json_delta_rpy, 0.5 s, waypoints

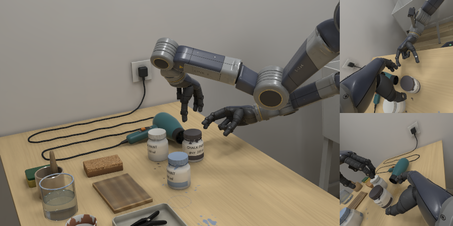R 479 -9 78, 52 77 -37, 83 -56 0, 84, tips 15 -3 125, 24 96 125, 6 96 125, -10 40 67, -21 39 60. L 535 72 157, -1 0 -100, 15 99 0, 75, tips 15 -1 124, 23 -92 126, 6 -92 125, -10 -40 66, -22 -39 60. Camera 127 1322 647, 33 -88 -35, -94 -34 -5

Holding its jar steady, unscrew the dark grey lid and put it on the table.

{"right": {"position": {"x": 0.0, "y": 0.4, "z": 0.7}, "rotation": {"roll": -0.1, "pitch": 0.0, "yaw": 0.1}, "grip": 0.87, "thumb": {"thumb_x": 0.2, "thumb_y": 0.2, "thumb_z": -0.1}, "index": {"index_x": 0.0, "index_y": 0.4, "index_z": 0.0}, "middle": {"middle_x": 0.0, "middle_y": 0.2, "middle_z": 0.0}, "ring": {"ring_x": -0.1, "ring_y": -0.1, "ring_z": -0.6}, "little": {"little_x": 0.2, "little_y": 0.1, "little_z": 0.0}}, "left": {"position": {"x": 0.6, "y": -0.2, "z": -3.5}, "rotation": {"roll": -0.1, "pitch": -0.4, "yaw": -2.1}, "thumb": {"thumb_x": 0.0, "thumb_y": -0.2, "thumb_z": 0.1}, "index": {"index_x": -0.2, "index_y": -0.2, "index_z": -0.3}, "middle": {"middle_x": 0.0, "middle_y": -0.2, "middle_z": 0.0}, "ring": {"ring_x": -0.5, "ring_y": 0.0, "ring_z": 0.0}, "little": {"little_x": 0.6, "little_y": 0.0, "little_z": 0.2}}}
